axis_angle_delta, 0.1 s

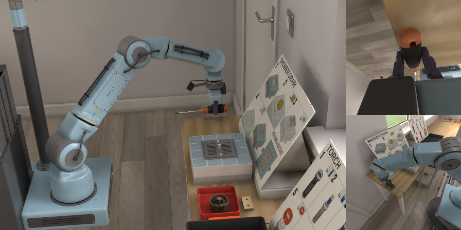R 597 280 53, 0 0 -100, -1 -100 0, 33. Base. Camera 404 -1583 1078, 1 87 -49, 100 -5 -5

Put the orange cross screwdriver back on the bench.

position: 0.5 0.0 -0.9; rotation: 0.55 0.74 0.39 0.4; gripper: 0.0
base: 0.0 0.0 0.0
